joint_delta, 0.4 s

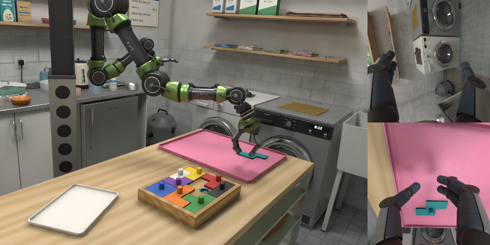R joints 35 29 66 -10 -57 -164, 581 -587 73, -2 2 -100, -66 75 3, 33, tips 0 -26 145, 12 25 146, -12 24 146. L joints 4 -8 138 -2 -106 5, 519 271 274, 88 16 -44, -44 -8 -90, 126, tips 0 75 145, 12 -74 147, -12 -74 147. Torso joints 740. Base. Camera -104 -1622 548, 35 89 -29, 94 -34 7

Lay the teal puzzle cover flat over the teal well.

R399573364512584482501t500500500i500500500m500501500 L500499501500500500500 B500500500
